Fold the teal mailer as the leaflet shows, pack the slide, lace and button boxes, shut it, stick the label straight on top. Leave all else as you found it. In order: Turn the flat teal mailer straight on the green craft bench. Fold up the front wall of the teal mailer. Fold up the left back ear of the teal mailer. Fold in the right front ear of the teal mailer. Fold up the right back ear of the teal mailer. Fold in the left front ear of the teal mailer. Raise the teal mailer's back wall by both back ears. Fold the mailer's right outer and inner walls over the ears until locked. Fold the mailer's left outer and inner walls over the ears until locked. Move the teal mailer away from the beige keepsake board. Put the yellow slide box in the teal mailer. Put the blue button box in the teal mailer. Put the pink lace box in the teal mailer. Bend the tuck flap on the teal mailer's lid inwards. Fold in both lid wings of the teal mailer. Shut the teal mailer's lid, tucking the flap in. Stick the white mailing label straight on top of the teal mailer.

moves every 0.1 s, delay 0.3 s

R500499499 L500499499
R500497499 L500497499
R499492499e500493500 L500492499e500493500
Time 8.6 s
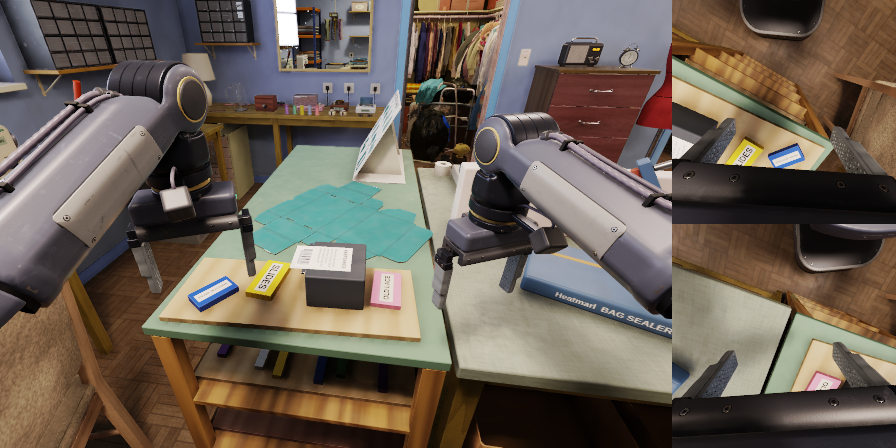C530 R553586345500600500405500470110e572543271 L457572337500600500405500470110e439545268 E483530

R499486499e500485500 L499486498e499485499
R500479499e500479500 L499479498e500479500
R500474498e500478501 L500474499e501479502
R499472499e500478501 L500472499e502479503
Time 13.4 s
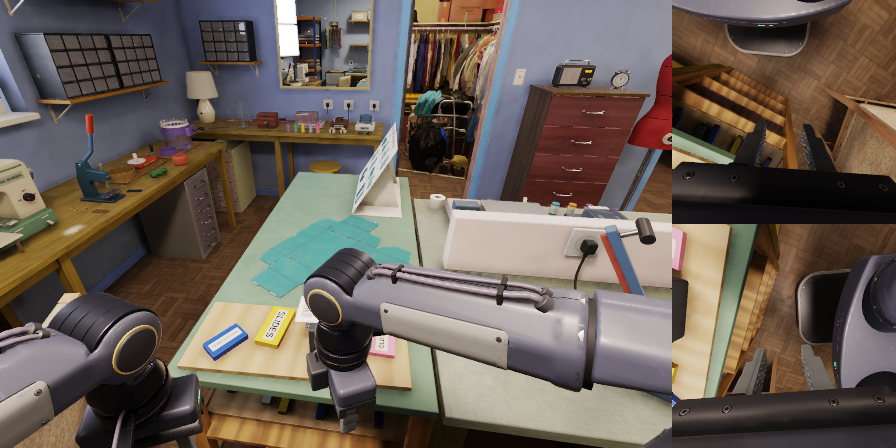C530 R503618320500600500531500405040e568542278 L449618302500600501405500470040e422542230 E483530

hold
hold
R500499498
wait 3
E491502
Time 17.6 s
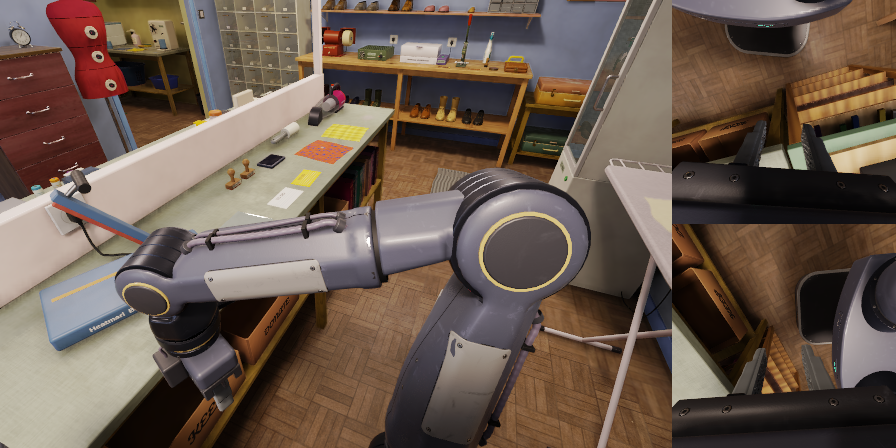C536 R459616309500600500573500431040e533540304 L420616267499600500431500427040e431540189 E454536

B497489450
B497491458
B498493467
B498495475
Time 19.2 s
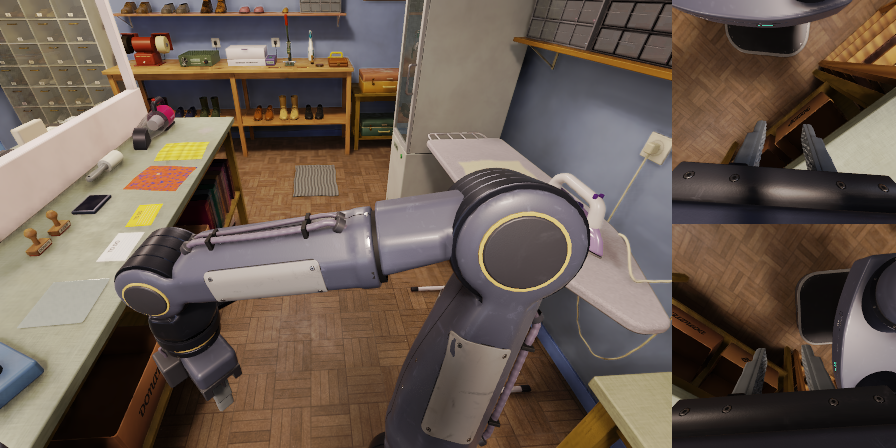C536 R459616309500600500573500431040e535540303 L420616268499600501431500427040e433540188 E454536

B566473418
B566473418
B564474419
B562475422
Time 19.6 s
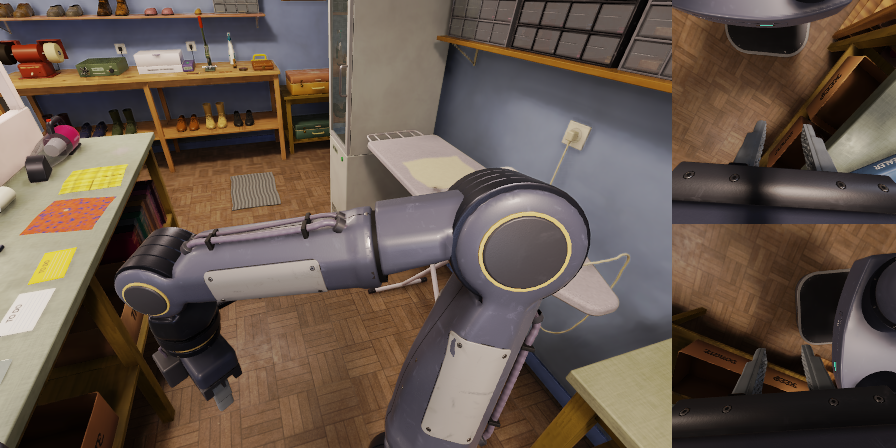C536 R459616309500600500573500431040e535540304 L420616268499600501431500427040e431540192 E454536

B559476425
B555479432
B549481439
B542484448
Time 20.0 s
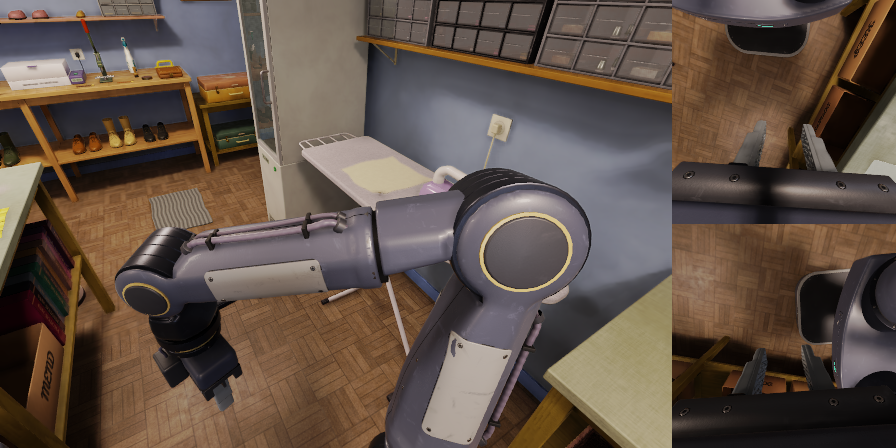C536 R459616309500600500573500431040e536540302 L420616268500600500431500427040e434540187 E454536

B535487456
R501499498 B529490464
B520493476
B511497487
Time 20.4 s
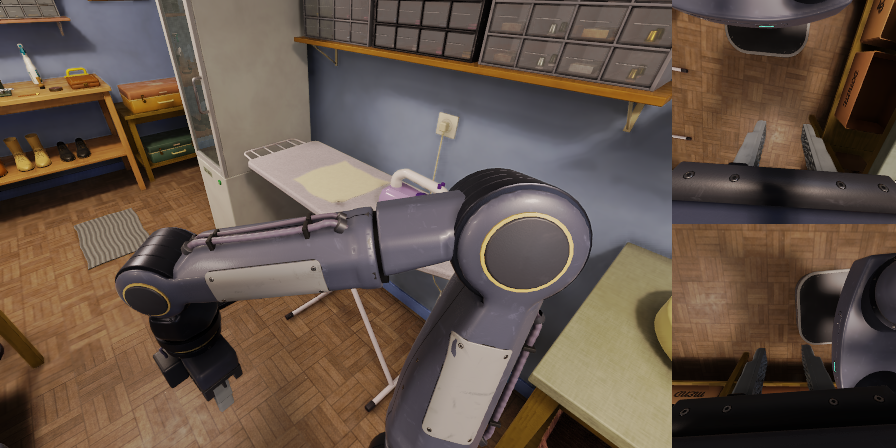C536 R460616309500600500573500431040e536540302 L420616267499600500431500427040e433540188 E454536

hold
B503500500
B506500501
B511500500
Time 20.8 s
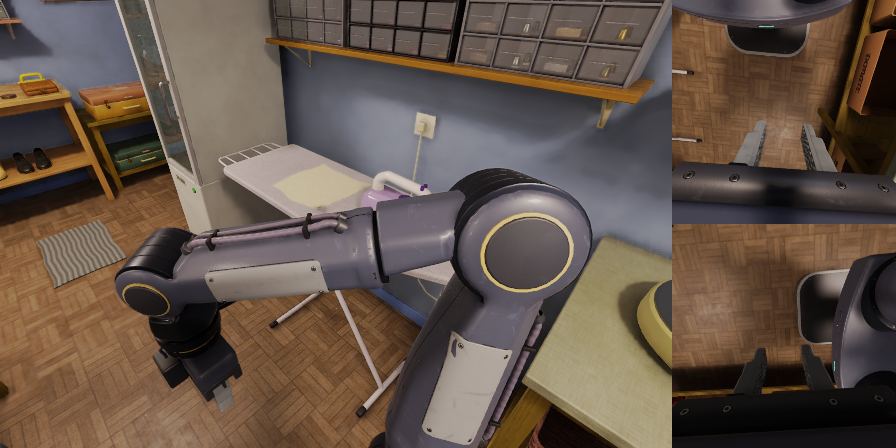C536 R459616309500600500573500431040e536540303 L420616267499600500431500427040e431540191 E454536

B515500500
B519500500
B523501500
B527501500
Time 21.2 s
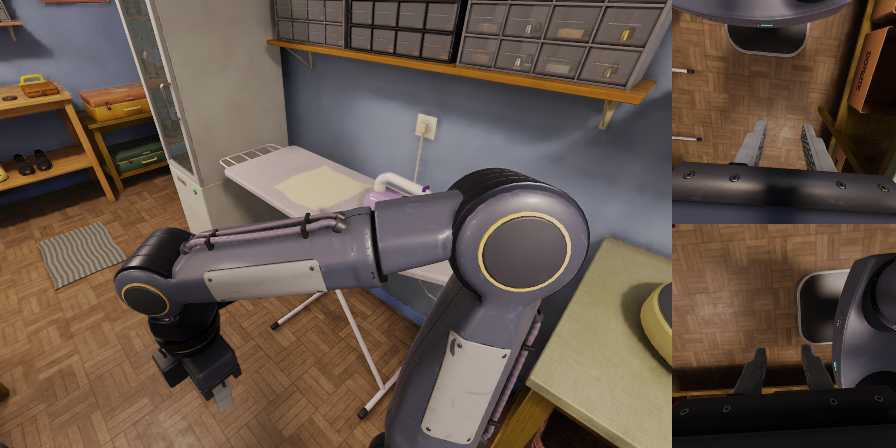C536 R459616309500600500573500431040e536540304 L420616268499600500431500427040e431540191 E454536

B530500500
B532500499
B536501499
B540501499
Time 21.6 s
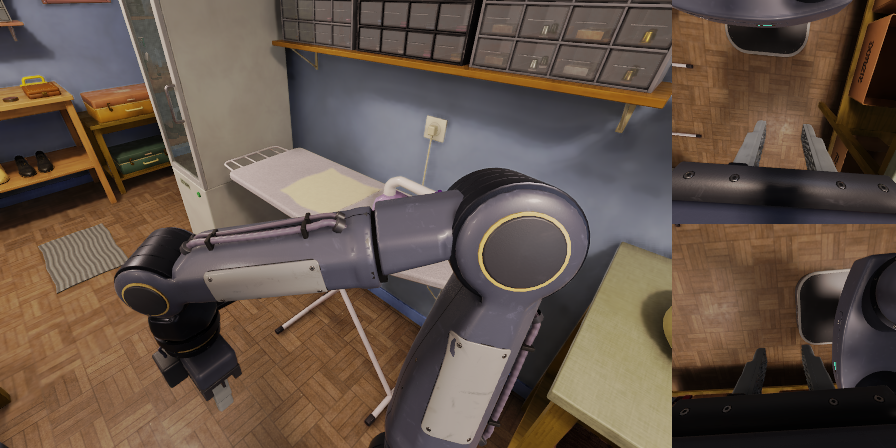C536 R459616309500600500573500431040e535540304 L420616268499600500431500427040e430540192 E454536

B544501500
B547500500
B549500499
B552501499
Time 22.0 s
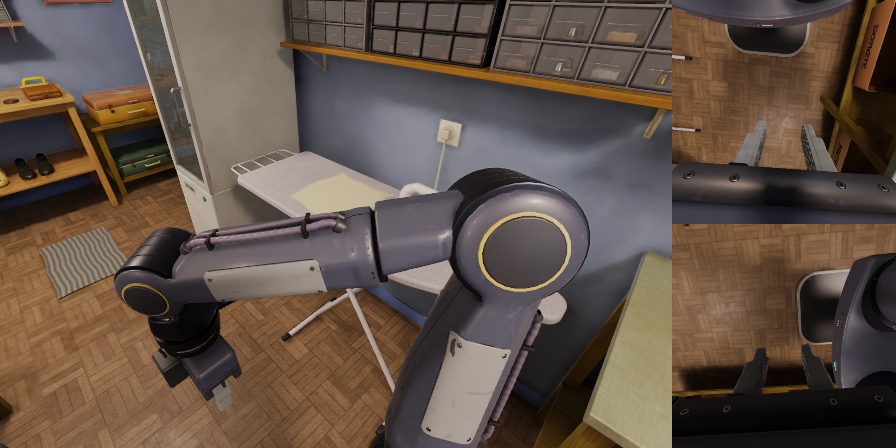C536 R459616309500600500573500431040e535540304 L420616268499600500431500427040e430540192 E454536

B555501499
B557501499
B561501499
B562501499
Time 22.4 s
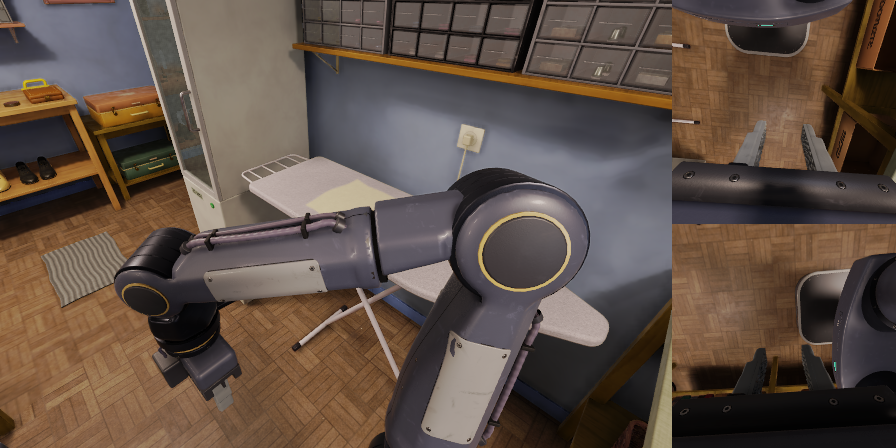C536 R459616309500600500573500431040e537540302 L420616268499600500431500427040e433540190 E454536

B565501499
B569501499
B569501500
B571501500
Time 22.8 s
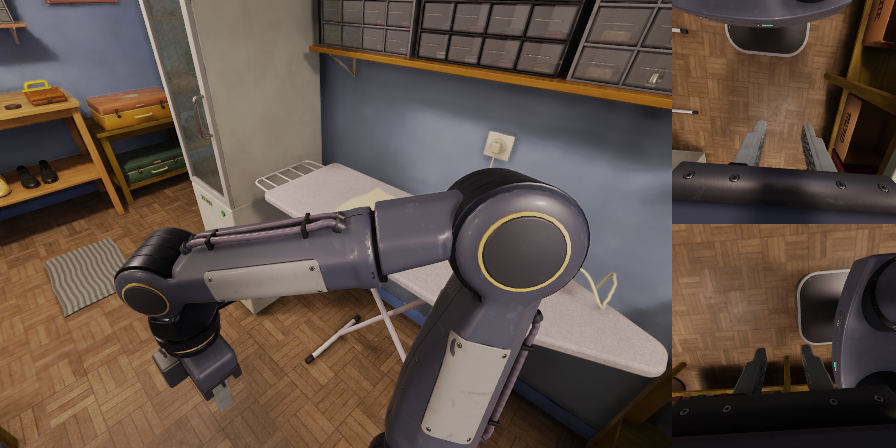C536 R459616309500600500573500431040e538540302 L420616268499600500431500427040e433540190 E454536

B572501499
B574501498
B575501499
B575501499
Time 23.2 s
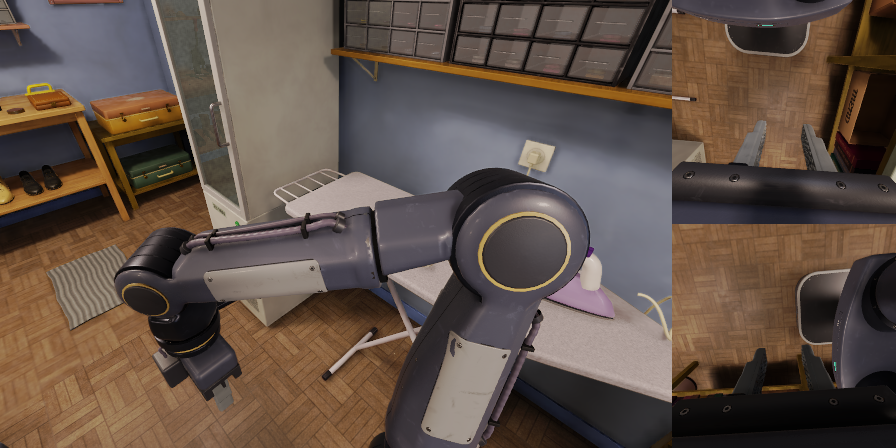C536 R459616309500600500573500431040e538540301 L420616268499600500431500427040e434540189 E454536

B578501499
B578501499
B578501499
B577501499
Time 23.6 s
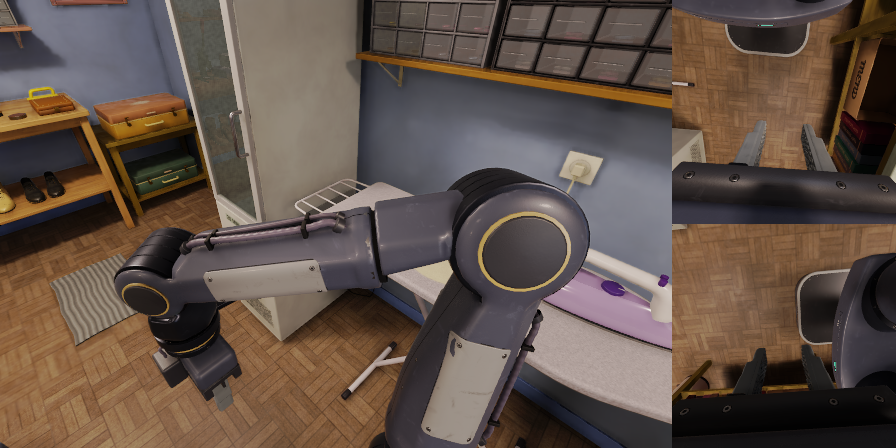C536 R459616309500600500573500431040e538540301 L420616268499600500431500427040e434540189 E454536

B579501499
B578501499
B578501499
B577501499
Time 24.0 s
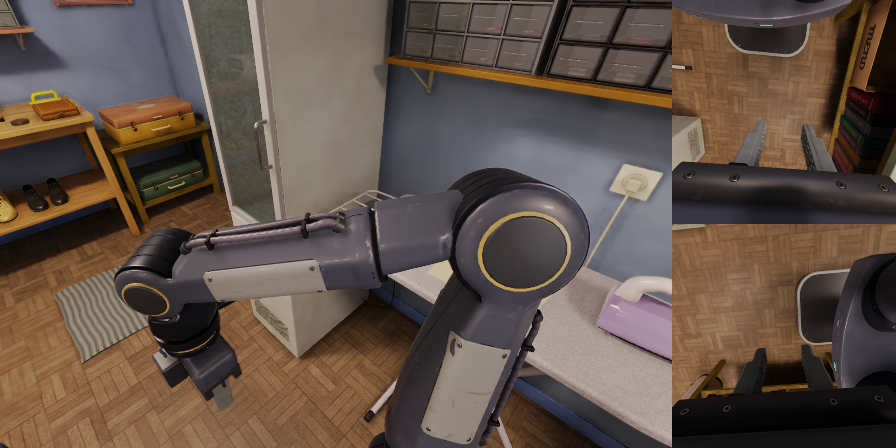C536 R459616309500600500573500431040e538540301 L420616268499600500431500427040e434540189 E454536

B576501499
B577501499
B575501499
B574501499
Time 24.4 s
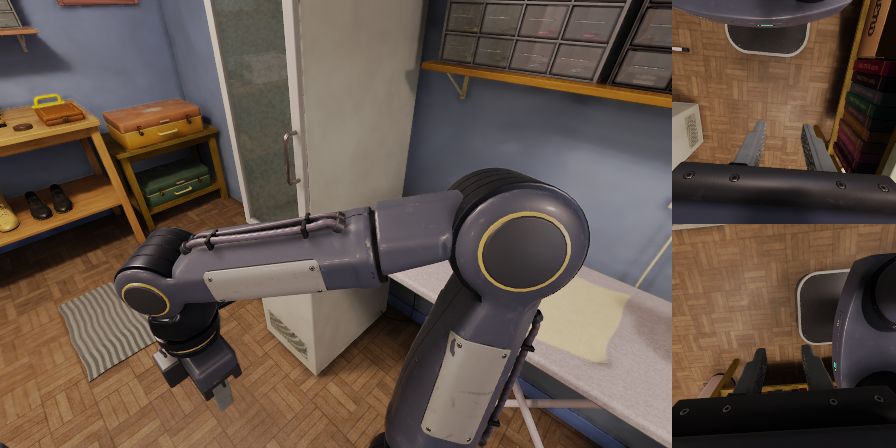C536 R459616309500600500573500431040e538540301 L420616268499600500431500427040e434540189 E454536

B572501499
B572501499
B569501499
B568501499
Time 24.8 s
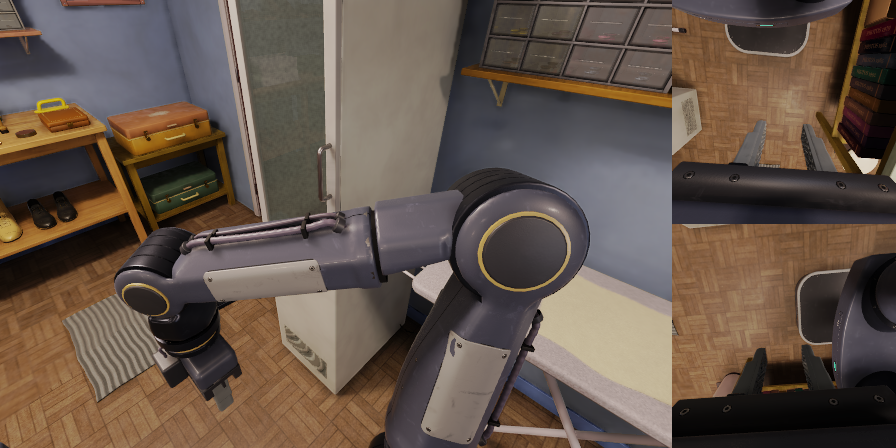C536 R459616309500600500573500431040e538540301 L420616268499600500431500427040e434540189 E454536

B565501499
B563501499
B561501499
B558501500
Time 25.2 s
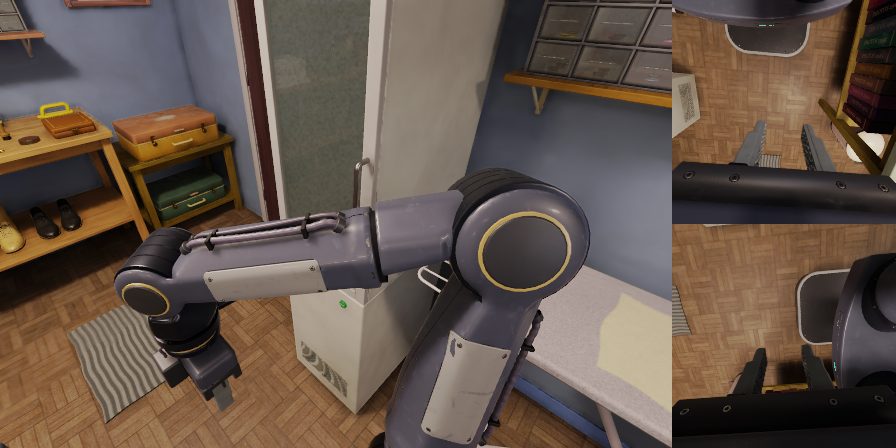C536 R459616309500600500573500431040e538540302 L420616267499600500431500427040e433540189 E454536

B554501500
B551501499
B549501499
B546501499
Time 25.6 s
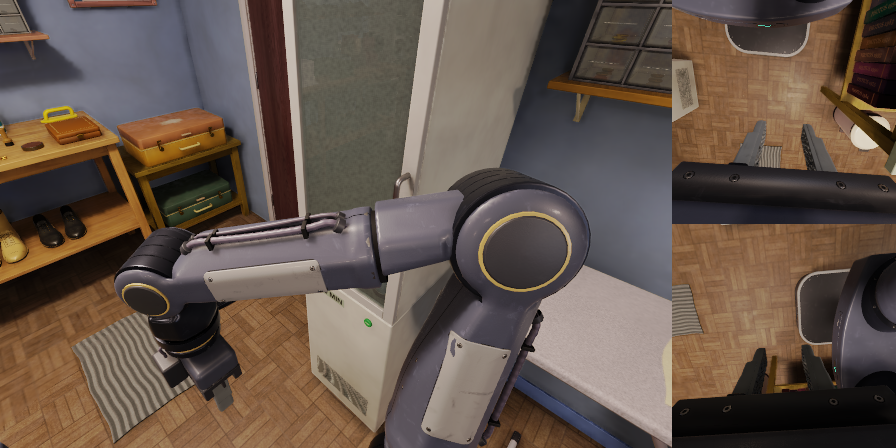C536 R459616309500600500573500431040e538540302 L420616267499600500431500427040e433540189 E454536

B544500500
B539500500
B537501500
B533501499
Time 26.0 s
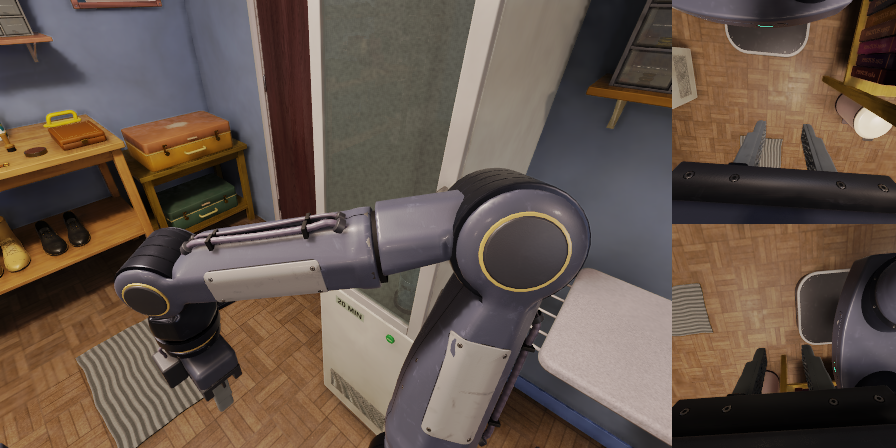C536 R459616309500600500573500431040e537540302 L420616267499600500431500427040e433540190 E454536

B530500499
B526500499
B523500500
B519501500
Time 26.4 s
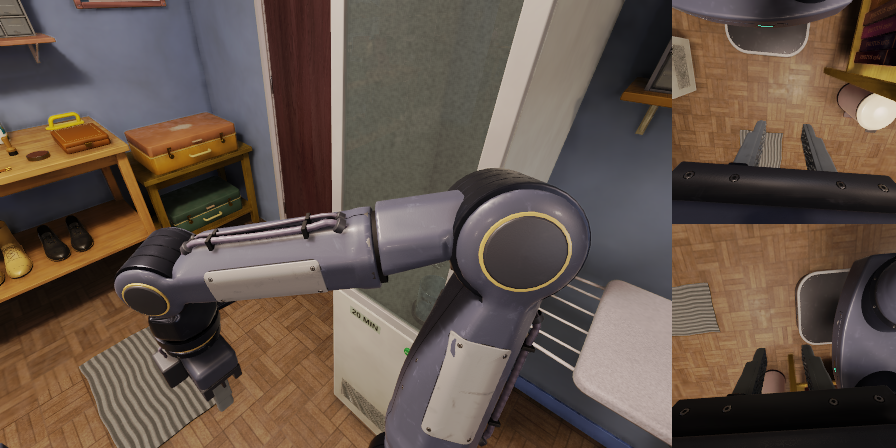C536 R459616309500600500573500431040e537540303 L420616267500600500431500427040e432540190 E454536

B514500500
B511500500
B507500500
hold
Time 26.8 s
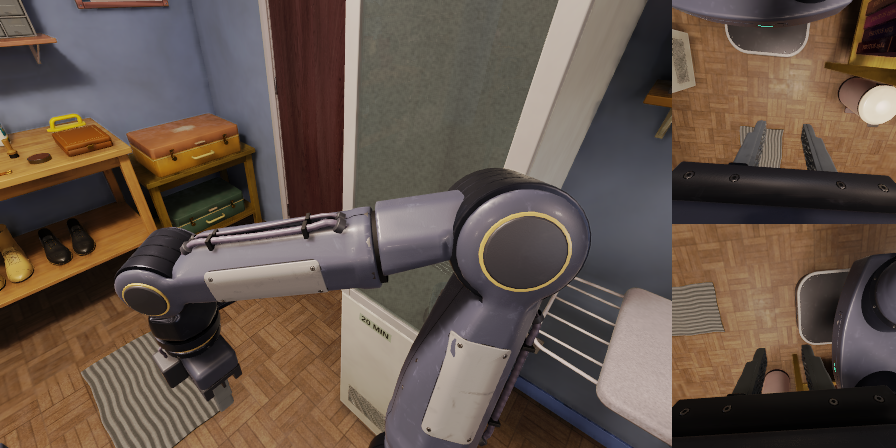C536 R459616309500600500573500431040e536540303 L420616267499600500431500427040e432540191 E454536

hold
hold
hold
hold
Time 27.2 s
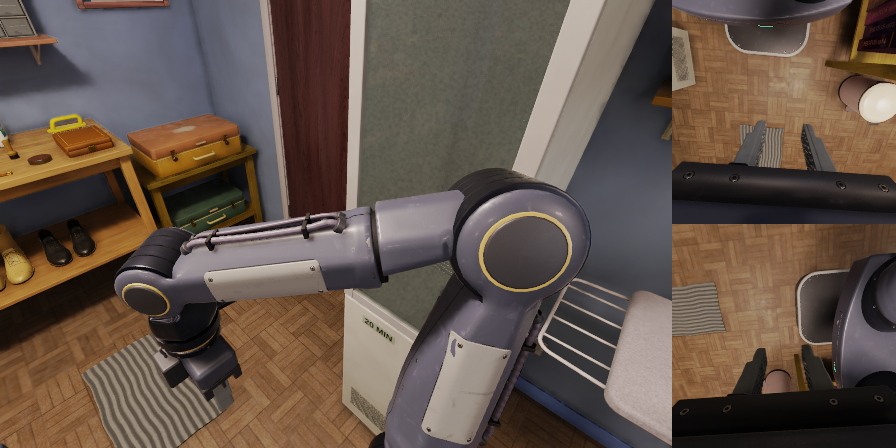C536 R459616309500600500573500431040e536540304 L420616267499600500431500427040e431540191 E454536

E505500
E523499
E554499
E588498
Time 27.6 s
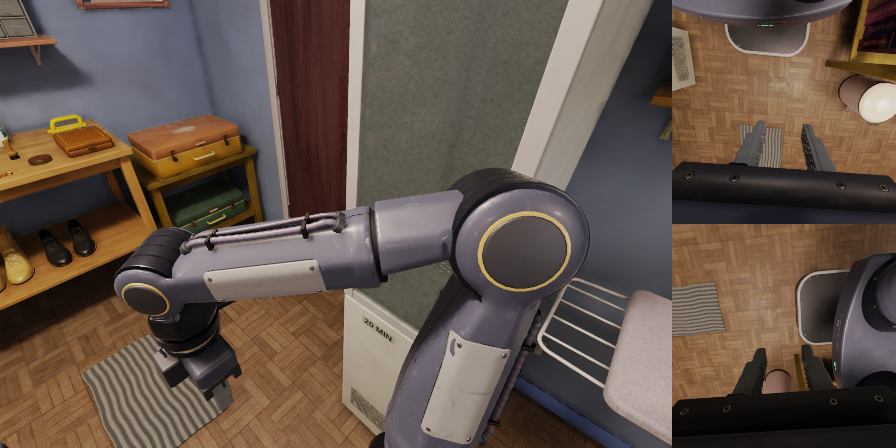C536 R459616309500600500573500431040e535540304 L420616268499600500431500427040e431540192 E454536

E618498
E637497
E644497
E636497
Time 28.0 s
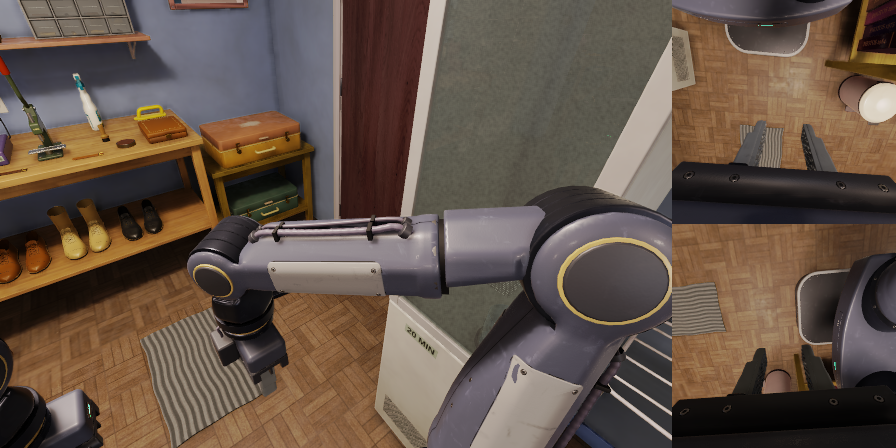C535 R479616317500600500555500416040e552540294 L431616286500600500416500445040e424540209 E468535

E615498
E582499
hold
hold
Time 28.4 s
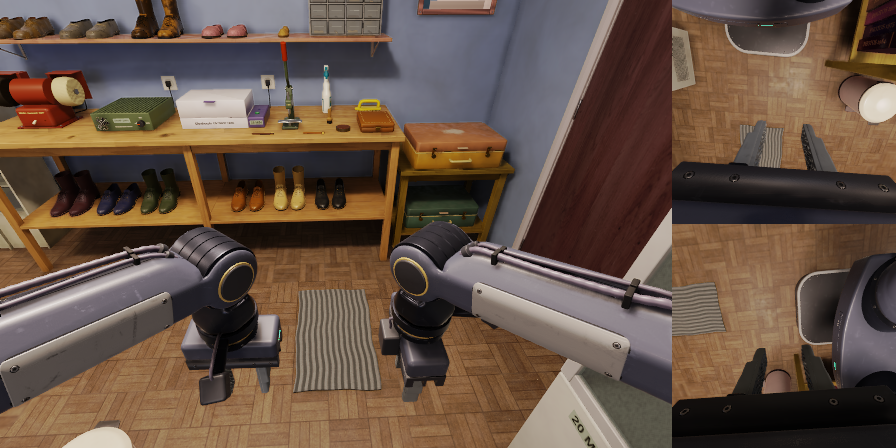C535 R533616315500600500499500400040e580541255 L475616316500600501400500502040e427540256 E502535

hold
hold
hold
hold
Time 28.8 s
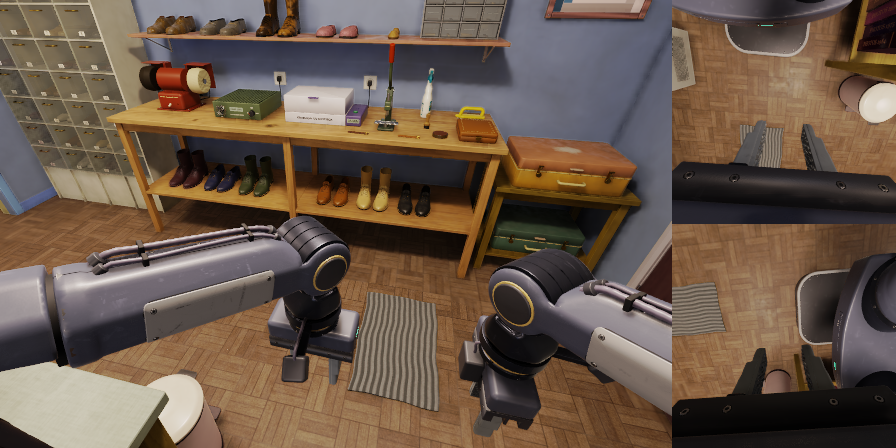C535 R550616306500600500477500403040e584541238 L495616319500600501403500523040e435540272 E514534

hold
B501500500
B507500502
B516500504
B526500507
B535500509
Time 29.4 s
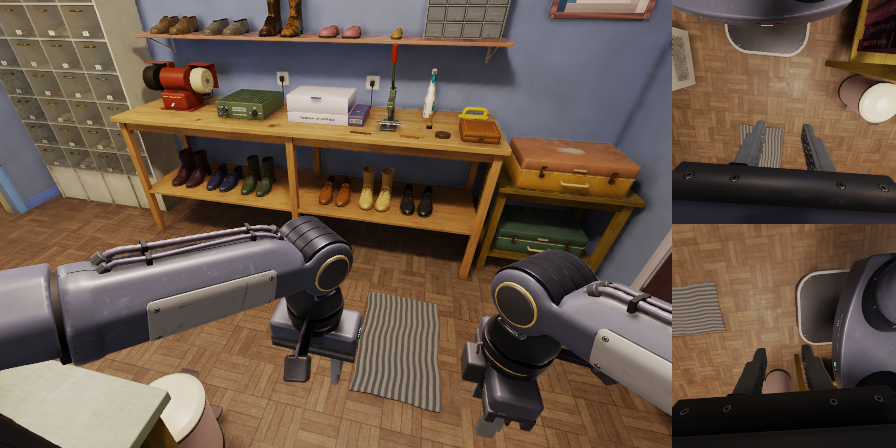C535 R551616306500600500477500403040e584541238 L495616320500600501403500523040e435540272 E514534

B544500511
B552500513
B557500514
B562500516
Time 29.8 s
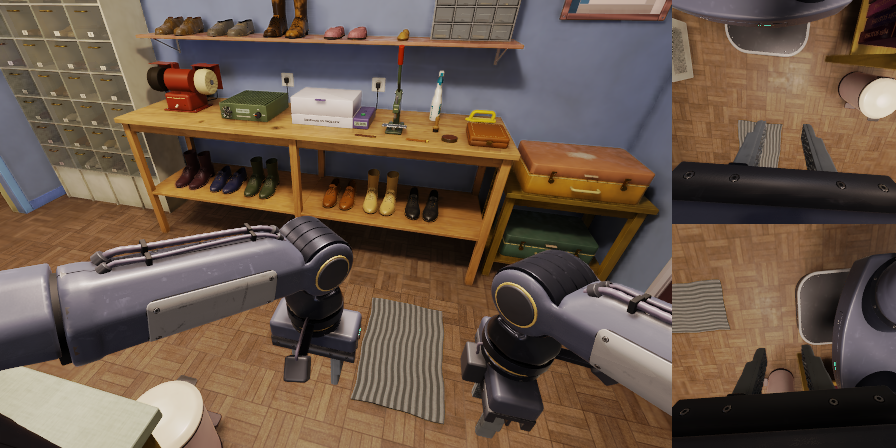C535 R551616306500600500477500403040e584541238 L495616320500600501403500523040e435540273 E514534

B567501517
B569501518
B571501518
B572500519
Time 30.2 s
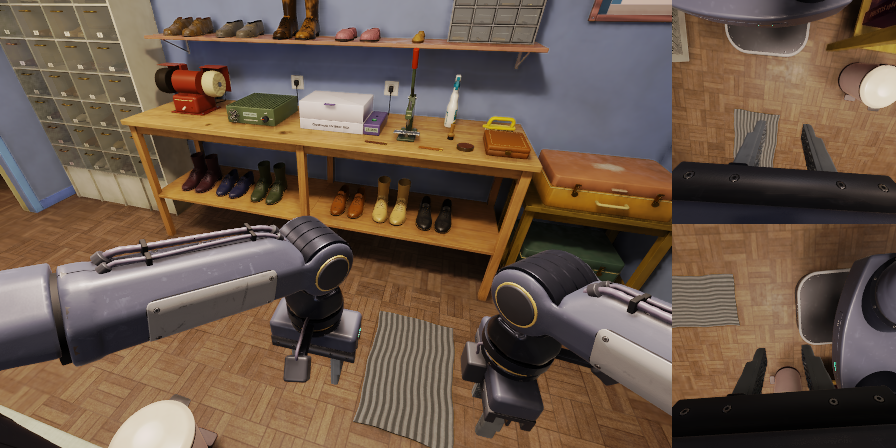C535 R551616306500600500477500403040e583541234 L495616320500600501403500523040e434540270 E514534

B571500518
B568500517
B562501516
B558501515
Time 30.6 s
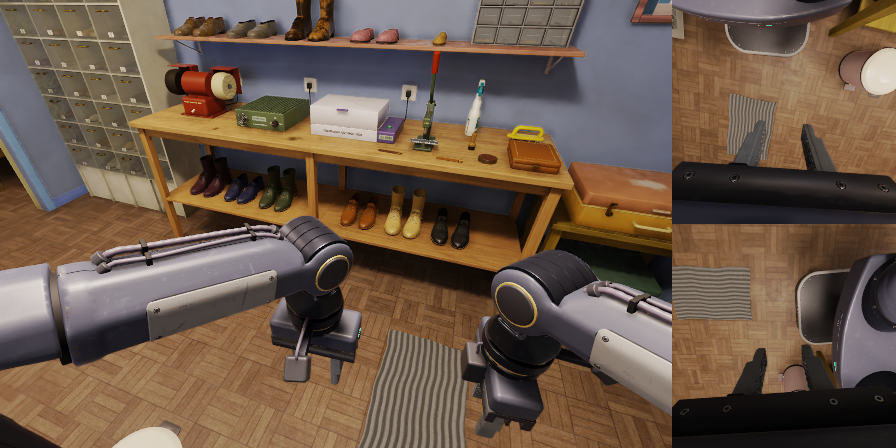C535 R551616306500600500477500403040e583541233 L495616320500600501403500523040e434540269 E514534

B551500513
B544500511
B535500509
B527500507
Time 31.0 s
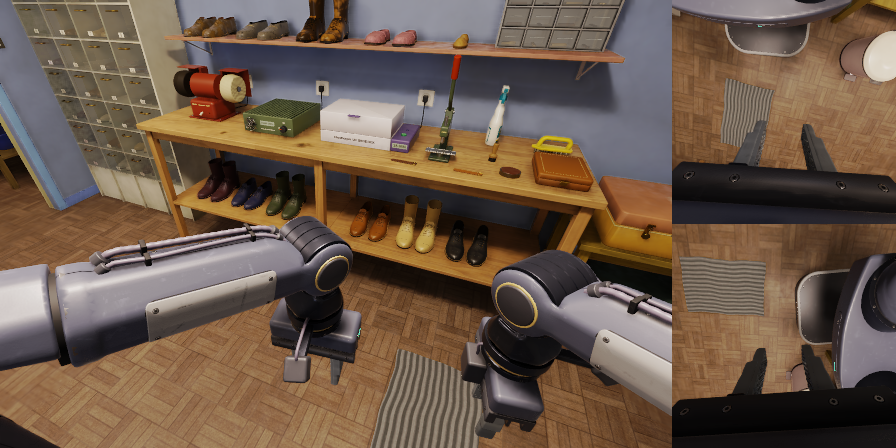C535 R551616306500600500477500403040e584541234 L495616319500600501403500523040e434540269 E514534

B518500505
hold
B503500502
B506500504
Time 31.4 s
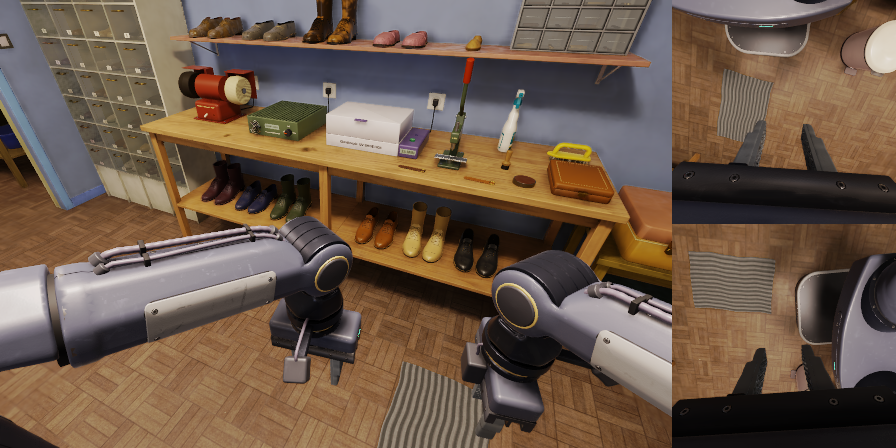C535 R551616306500600500477500403040e584541236 L495616319500600501403500523040e434540271 E514534

B511500509
B516500513
B522500517
B526501521
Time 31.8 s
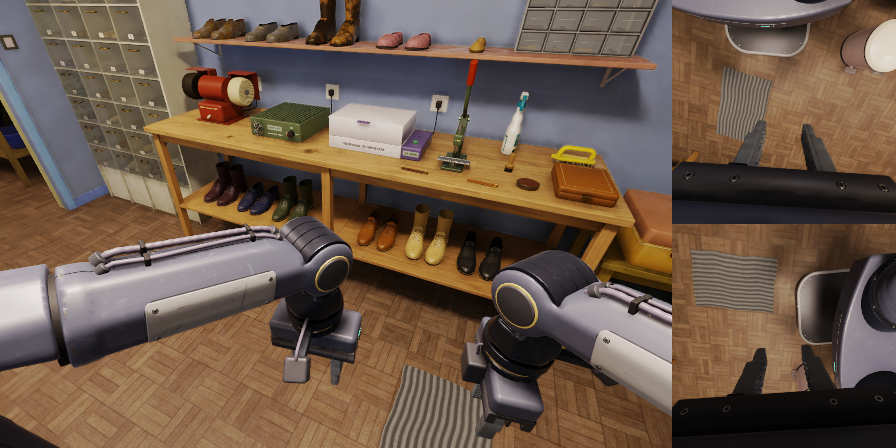C535 R551616306500600500477500403040e584541237 L495616320500600501403500523040e435540272 E514534

B531501525
B535502528
B540502532
B543502535
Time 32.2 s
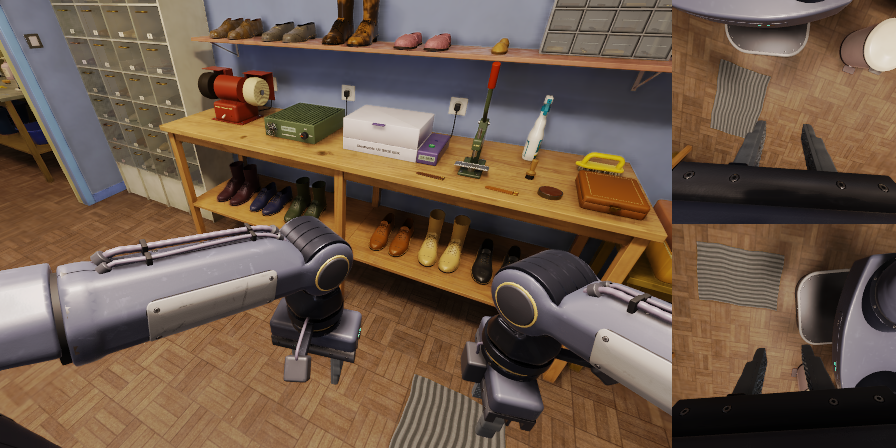C535 R551616306500600500477500403040e584541235 L495616320500600501403500523040e435540271 E514534

B548502538
B552502541
B556503545
B559504548
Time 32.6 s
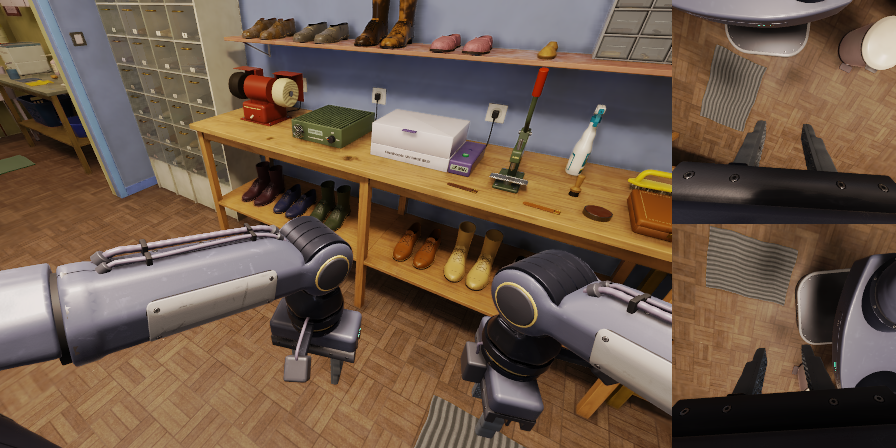C535 R551616306500600500477500403040e584541234 L495616320500600501403500523040e435540271 E514534

B562504550
B565504552
B567504554
B570504557
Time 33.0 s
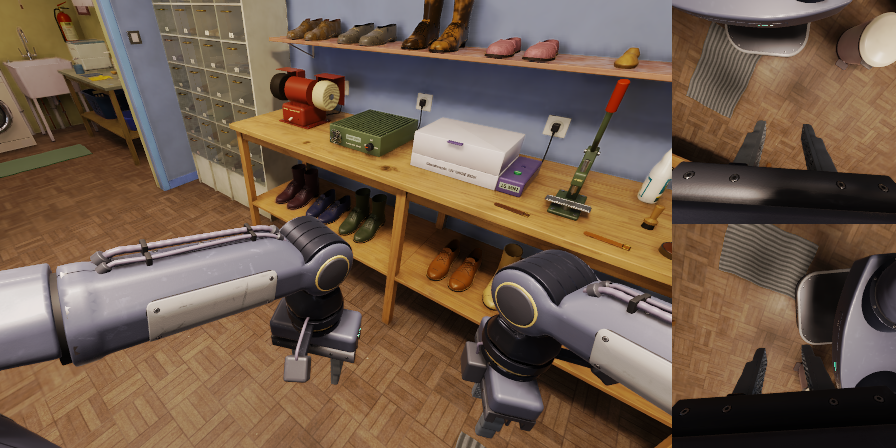C535 R551616306500600500477500403040e583541233 L495616320500600501403500523040e435540270 E514534

B571504557
B572505558
B574506560
B576506562
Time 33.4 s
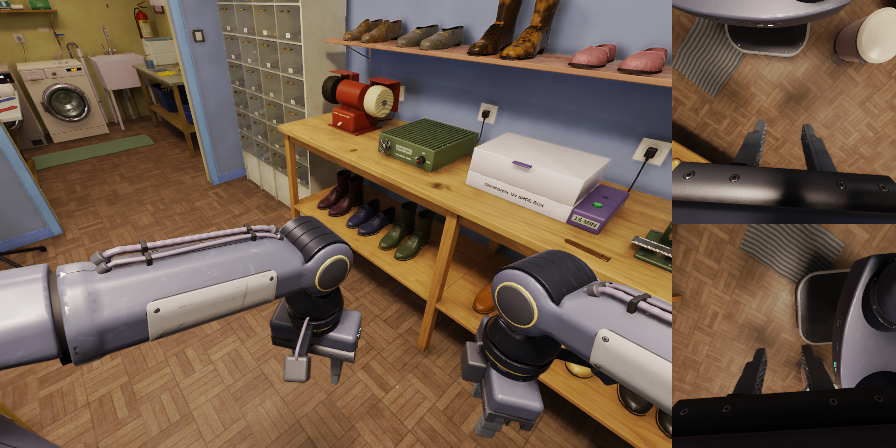C535 R551616306500600500477500403040e583541232 L495616319500600501403500523040e434540270 E514534

B578505563
B576505561
B576505561
B576505561
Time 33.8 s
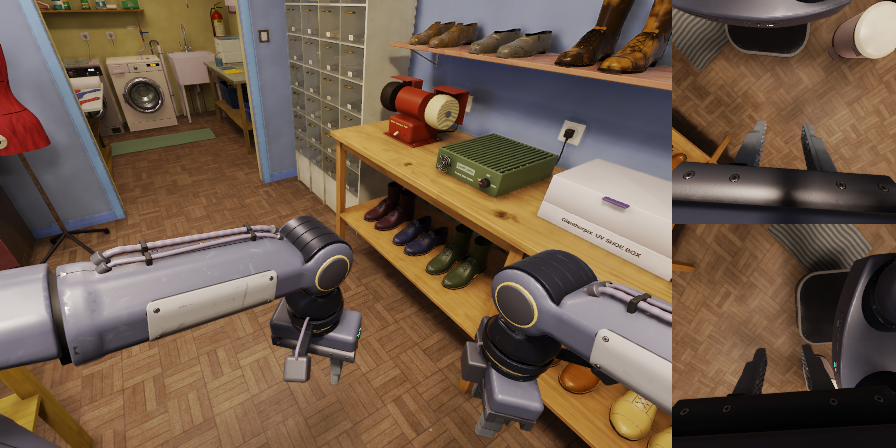C535 R551616306500600500477500403040e583541232 L495616320500600501403500523040e434540270 E514534

B577505562
B575505560
B573505559
B574505560
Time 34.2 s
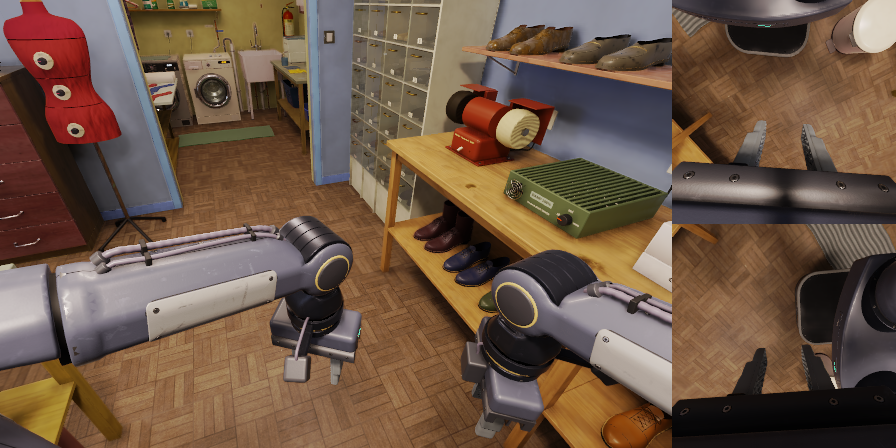C535 R551616306500600500477500403040e584541238 L495616320500600501403500523040e435540273 E514534

B571505557
B568504554
B566504553
B563504551
